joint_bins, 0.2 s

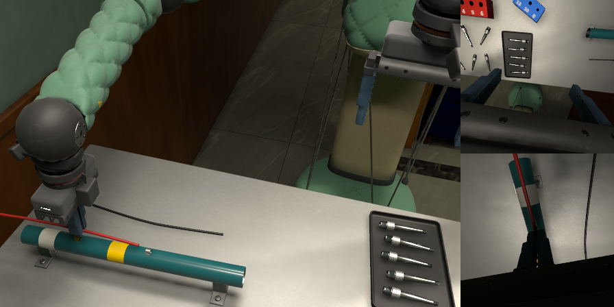R joints 89 35 -92 50 -93 88 -84, 1043 -439 951, 1 -7 -100, -99 -16 1, 4. L joints 100 22 -82 77 -84 103 -124, 893 24 1192, 0 0 -100, 0 -100 0, 110. Torso joints 649. Camera 1381 -28 1515, -70 -28 -65, -37 93 1

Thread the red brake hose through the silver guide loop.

127 128 128 128 128 127 128 0 128 128 128 128 128 128 128 255 128
